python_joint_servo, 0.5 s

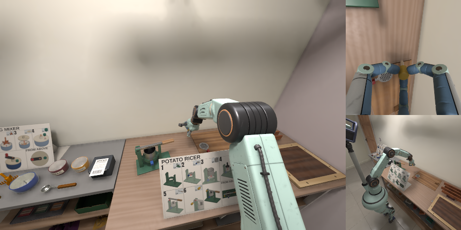R joints 5 37 82 11 31 14, 691 -34 183, 46 6 -89, 80 -47 38, 15, tips 0 -17 131, 13 9 132, -12 8 132. Torso joints 316. Base. Camera 57 195 731, 84 -14 -53, -17 -99 0
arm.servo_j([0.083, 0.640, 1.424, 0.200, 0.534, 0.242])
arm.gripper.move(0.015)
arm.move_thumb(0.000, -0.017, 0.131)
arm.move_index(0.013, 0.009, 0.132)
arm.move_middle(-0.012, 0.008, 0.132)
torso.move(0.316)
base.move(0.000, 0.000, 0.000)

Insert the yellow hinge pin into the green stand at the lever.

arm.servo_j([-0.069, 0.414, 1.803, 0.311, 0.107, 0.498])
arm.gripper.move(0.001)
arm.move_thumb(0.000, -0.010, 0.127)
arm.move_index(0.006, 0.004, 0.127)
arm.move_middle(-0.005, 0.005, 0.129)
